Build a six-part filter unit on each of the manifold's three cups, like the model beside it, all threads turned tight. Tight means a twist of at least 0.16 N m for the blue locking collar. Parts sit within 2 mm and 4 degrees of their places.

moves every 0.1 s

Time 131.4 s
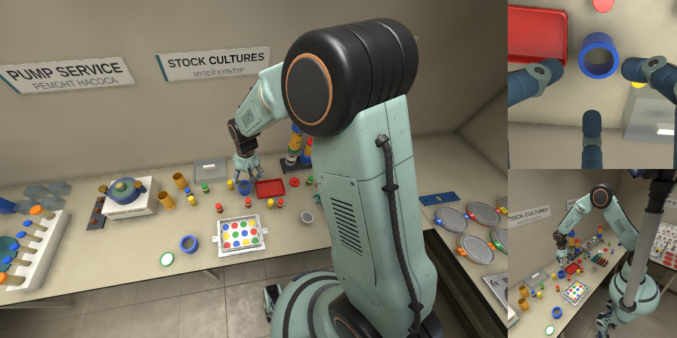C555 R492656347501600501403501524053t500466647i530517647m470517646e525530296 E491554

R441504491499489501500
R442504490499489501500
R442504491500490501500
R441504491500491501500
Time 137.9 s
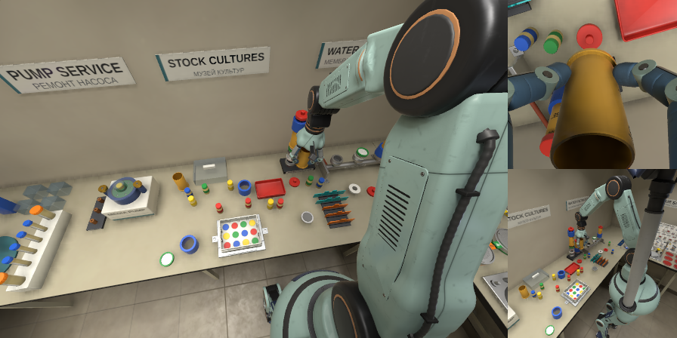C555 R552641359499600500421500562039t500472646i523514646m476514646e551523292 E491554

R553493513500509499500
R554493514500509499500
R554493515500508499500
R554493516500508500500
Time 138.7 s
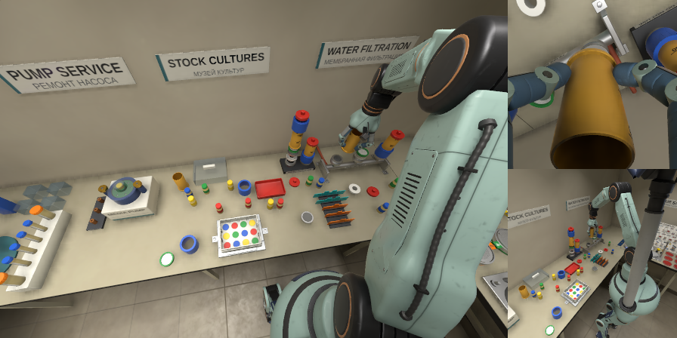C555 R595634371499600500437500578039t500472646i523514646m476514646e570532301 E491554

R550497523500505499500
R547502522500504499500t500507498i490494496m509494497
R542508520501504500500
R533514515
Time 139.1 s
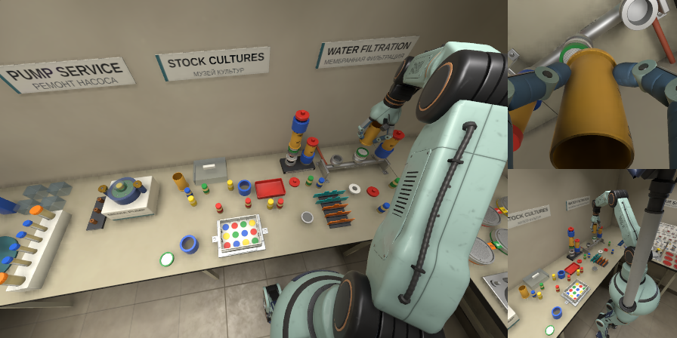C555 R618635382499600500444500583039t500472646i523513646m476514646e581544309 E491554

R522518510
R511516505
R504511502500500499500
hold
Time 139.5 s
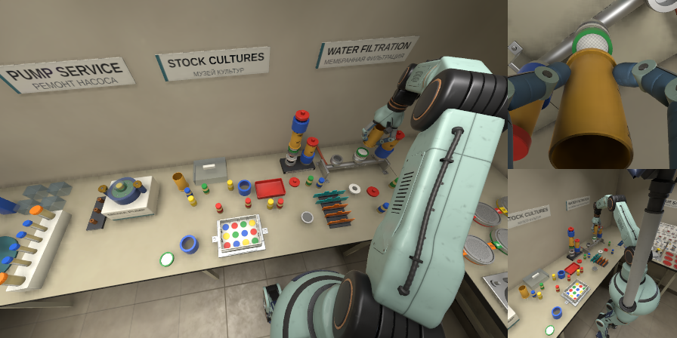C555 R625641384499600500445500583039t500472646i523513646m476513646e586551312 E491554

hold
hold
R499507499501500500500
R499514499
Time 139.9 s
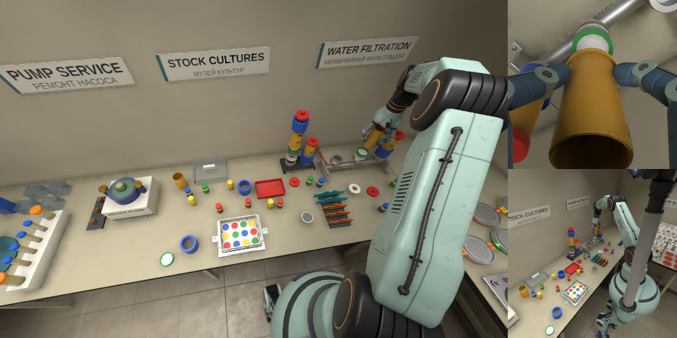C555 R624643384500600500445500583039t500472646i523513646m476513646e585551313 E491554

R499519499
R499521500
R500519500
R500514500
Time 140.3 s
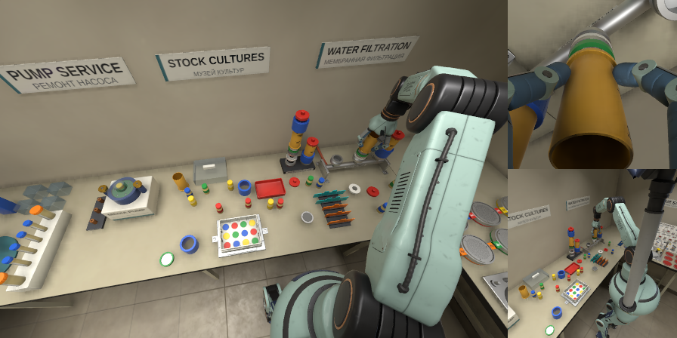C555 R624650384500600501444499583039t500472646i523513646m476513646e586554314 E491554

R500509500
R500506500
R500504500
R500503500
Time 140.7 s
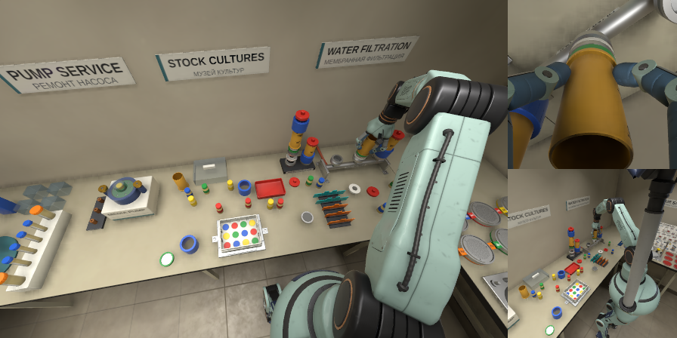C555 R624654384500600501444499583039t500472646i523513646m476513646e587555315 E491554

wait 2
Rt500504499i495497498m505497498
R500500500t500499500i500500501m501500500
Rt500498500i502501500m498501500
Rt500496500i504502500m496502500
Rt500496500m496502500
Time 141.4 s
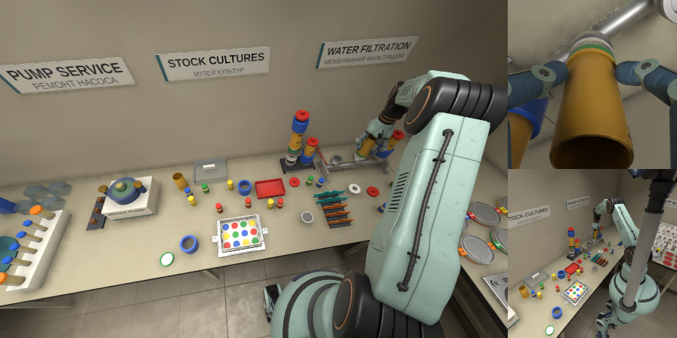C555 R624654384500600501444499583044t500469646i525515646m474515646e587555315 E491554

R500499500t500499500i501500500m499500500
R500493500t500491500i509505500m491505500
R500485500m492505500
R500474500i508505500
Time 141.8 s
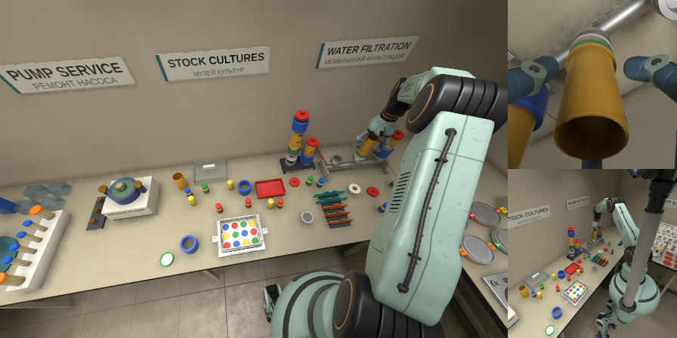C555 R624650384500600501444499583062t500460647i533519646m466519646e586554314 E491554

R499464499t500497500
R494456497
R485455493
R469471485499497500500
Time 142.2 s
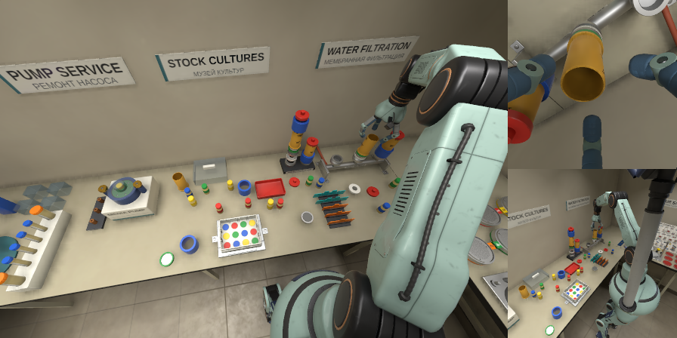C555 R619632382500600501444499583066t500459647i536521646m464520646e582545309 E491554

R455490477499494500500
R449503474499492500500
R449508474500491500500
R450511474500489501500
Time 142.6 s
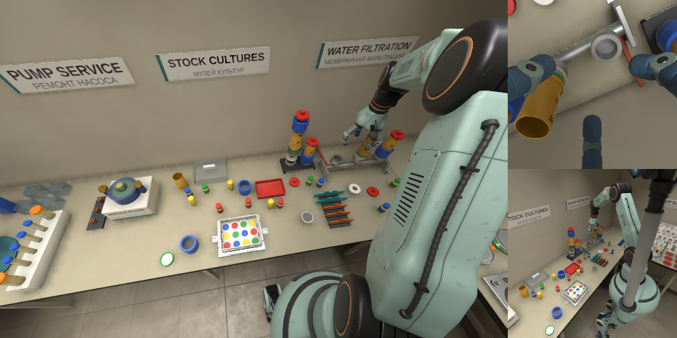C555 R598634371501600501434500575066t500459647i536521646m464520646e571531301 E491554

R449511474499488501500
R449512474499487500500
R450512475499487500500
R450512474499486501500
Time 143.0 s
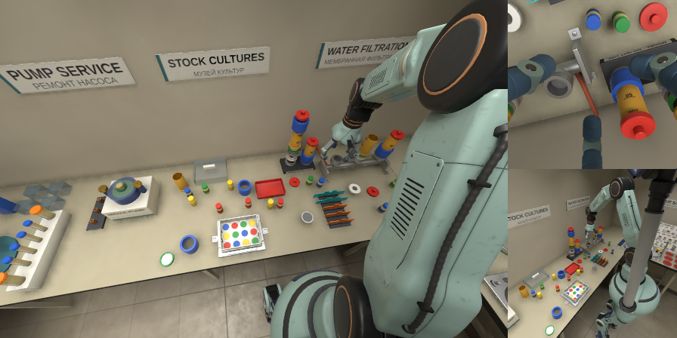C555 R576639360501600500421500561066t500459647i536521646m464520646e561524294 E491554

R449513474500485501500
R449512474500484500500
R450512475499484500500
R449512474499484501500
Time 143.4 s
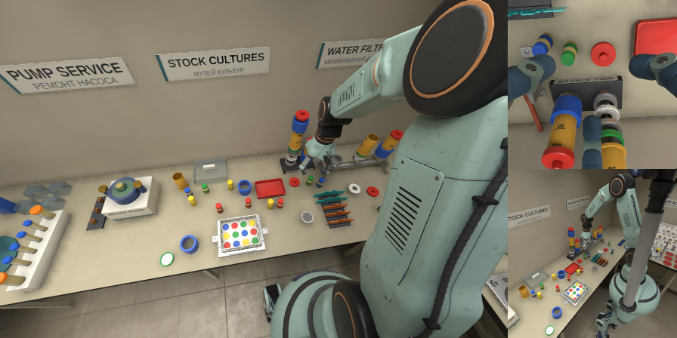C555 R556644350501600500410501543066t500459647i536521646m464520646e552520289 E491554

R450512475500484501500
R451512474500483501500
R450512474500483501500
R449512475500483501500
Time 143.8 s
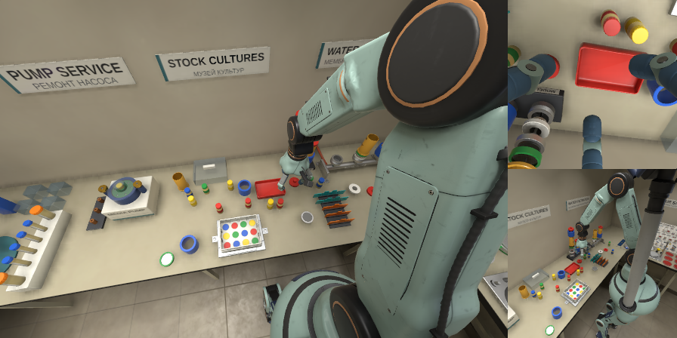C555 R532650338500600501401500516066t500459647i536521646m464520646e544519286 E491554

R449512475499483500500
R450513474499483500500
R450513474500483501500
R449513474500483501500
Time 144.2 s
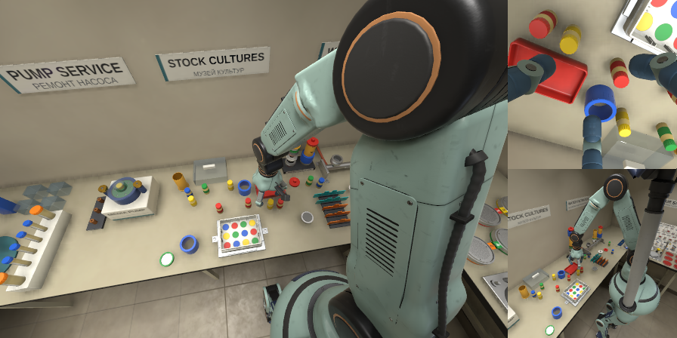C555 R510655327501600501401501490066t500459647i536521646m464520646e534520285 E491554

R450512474499484501500
R450512474499485501500
R449513475500485501500
R449514475500486501500
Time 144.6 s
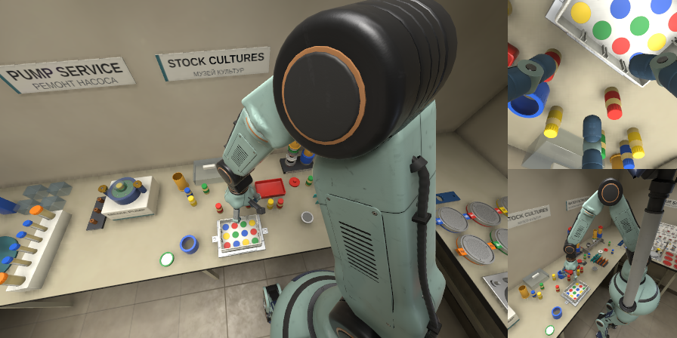C555 R491660317501600501405501470066t500459647i536521646m464520646e521524284 E491554

R450514475499487501500
R450514475499487501500
R450514475500488501500
R450515475500490501500
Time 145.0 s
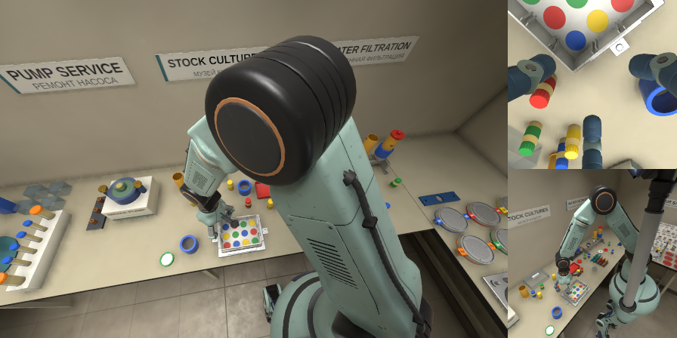C555 R469666306500600501412501452066t500459647i536521646m464520646e507530282 E491554

R451515475500491500500
R455515477499493500500
R460515480499495501500
R468514484500497501500
